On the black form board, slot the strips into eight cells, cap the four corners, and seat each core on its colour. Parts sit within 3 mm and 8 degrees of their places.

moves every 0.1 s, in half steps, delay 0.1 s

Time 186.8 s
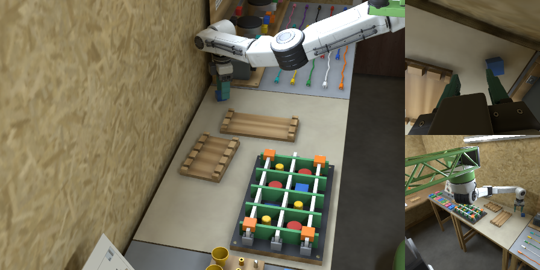C536 R502758672500600500477500597054e550682604

R492506557501496502500e503494566
R494502529502496501500
hold
R499498498500500500500
hold
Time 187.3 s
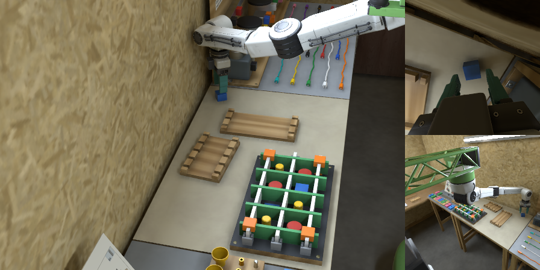C536 R500759683500600500473500596054e550681619

R500500500
R500512500
R499526498500502500500
R499532498
R500528500500500500460
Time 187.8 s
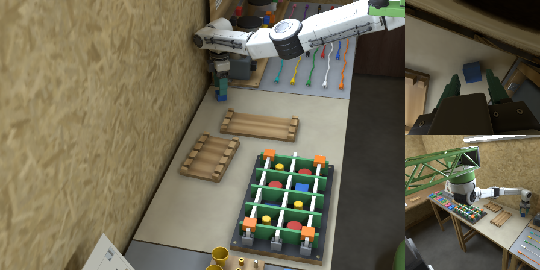C536 R500763682500600500474500597054e550682621

R502520501500500500460
R502510499500500500460
R499502498501500502460
R498500501501500502460
R500500500500500500500
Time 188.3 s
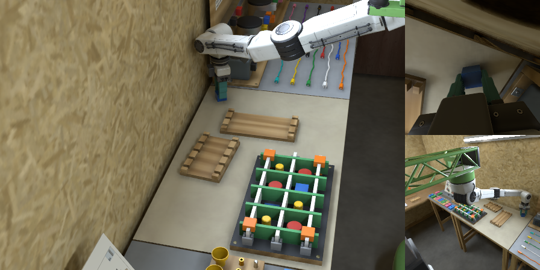C536 R500766683500600500474500597035e552684622

hold
hold
hold
R501480496
R502462487
R506448469500504500500
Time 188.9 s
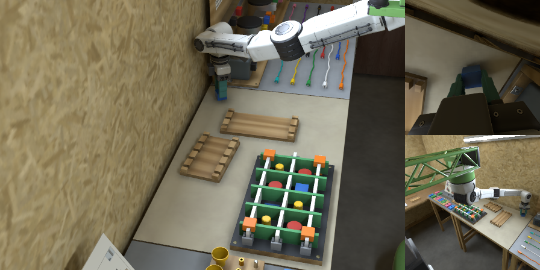C536 R500764682500600500474500597035e551684621

R511448451500506500500
R513452432500506500500e492484409
R517458416499508498500e499486398
R521466400499510498500e508492391
R523472393499510498500e518496389
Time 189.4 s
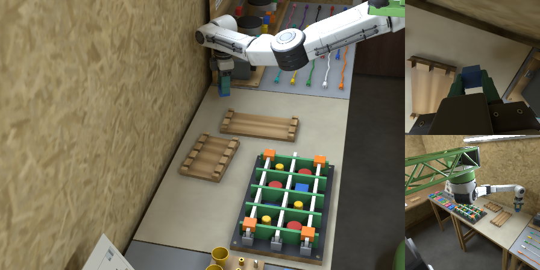C536 R503752665499600500480500598035e549681600

R524478389499512498500e524496391
R523484387499512498500e532498395
R523486387499512498500e537496400
R523488387499512498500e543494404
R523492387500510500500e546494409
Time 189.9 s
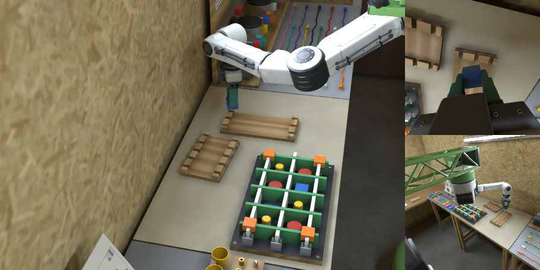C536 R510747635500600500491500600035e556680571

R523494387500510500500e553494412
R523496387500512500500e556494419
R523496387499512498500e559492424
R523496387499510498500e561490430
R521498388500510500500e564488433
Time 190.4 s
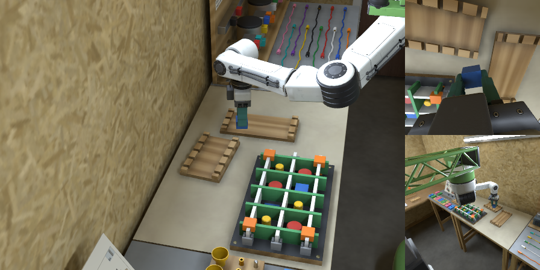C536 R516745605500600501501499600035e571678548

R522498389498512501500
R524498389498512501500
R524500389500510500500
R523500387500510500500e564488456
R521500388499512498500e560484462
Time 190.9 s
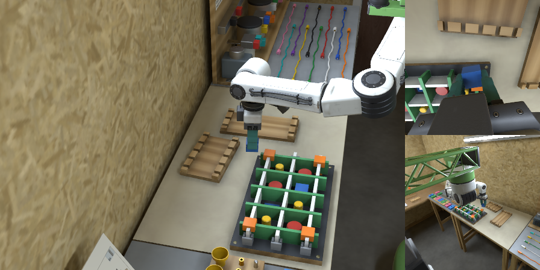C536 R522745575499600501511499599035e589676532

R521502388499512498500e557486467
R523504387500510500500e556490471
R524504389498510501500e553492476
R522506398498510501500e544490481
R517510410500510500500
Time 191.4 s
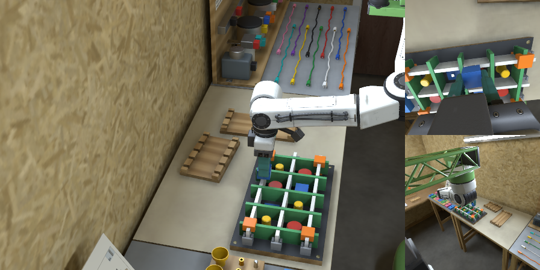C536 R528746545500600500521500598035e605673523

R514512427500508500500
R510510447
R506506471498502501500
hold
hold
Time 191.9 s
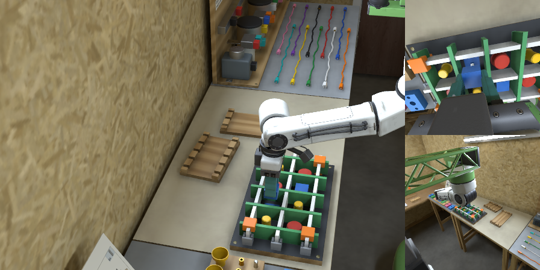C536 R531749530500600500526500596035e611673521

hold
R501508502
R501516502
R500528500
R500536500
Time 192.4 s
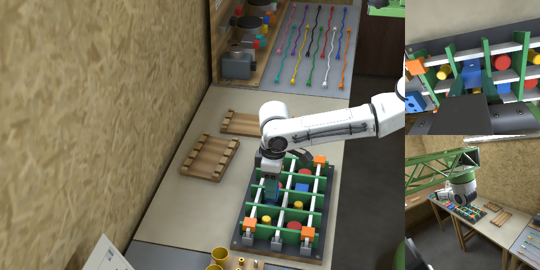C536 R531751531500600500526500596035e611674521

R500538500
R500532500
R500524500
R501520502
R500514500e499504502
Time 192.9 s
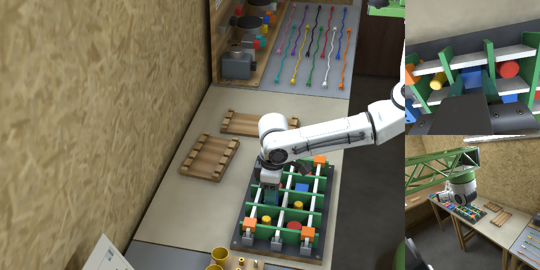C536 R531760531500600500526500596035e610679523

R500514500e496500501
hold
hold
R500500500500500500510
R500500500500500500507
hold
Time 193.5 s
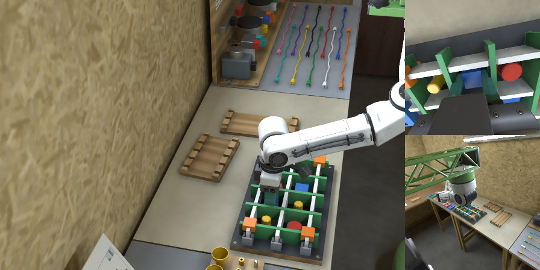C536 R531762531500600500526500596035e609679524

hold
hold
hold
hold
hold
R500480500
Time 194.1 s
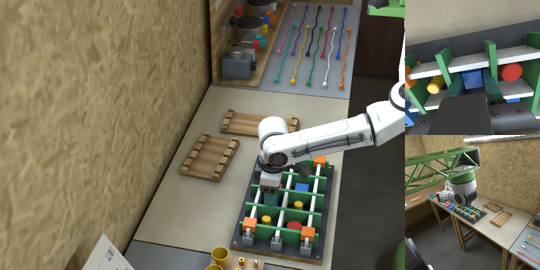C536 R531762531500600500526500596042e609679524

R502460501
R504438501
R509422504
R527410507e531454478
R545408512502500499540e547450476
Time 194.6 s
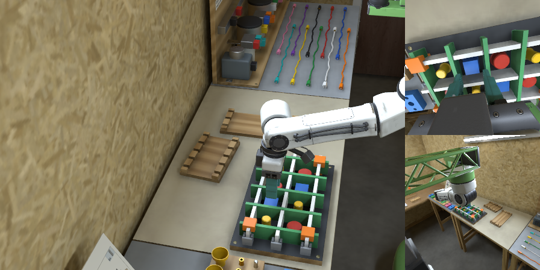C536 R532748531500600500526500596042e612673521

R559414516502500499540e556452477
R561424518500500500540e557456481
R552440514500500500540
R539458512501500498540
R521478506501500498534
